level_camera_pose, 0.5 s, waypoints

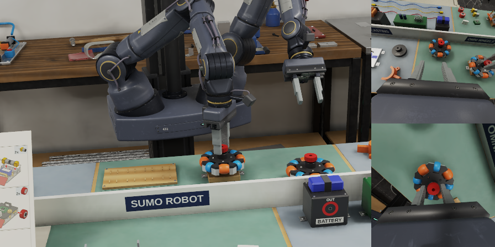R 61 632 1424, 0 100 0, -46 0 -89, 39. L 312 540 1510, 4 65 -76, -100 0 -6, 45. Base. Camera 717, -2 37 93, 100 5 0
R515658606500600500454500411039 L578635627504565424400500494045 B500500500

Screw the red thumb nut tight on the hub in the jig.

R515658606500600500452500412039
